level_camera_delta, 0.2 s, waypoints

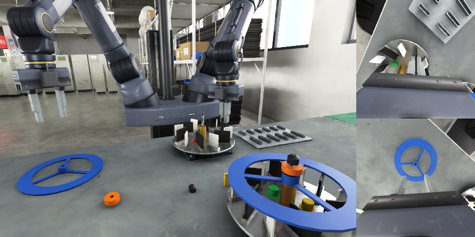R -341 124 499, 0 100 0, 59 0 80, 46. L 158 196 654, 1 100 0, 75 0 -66, 3. Base. Camera 296, -1 28 96, 100 3 0

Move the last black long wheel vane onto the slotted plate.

R500500500 L496500499500502501497 B500500500
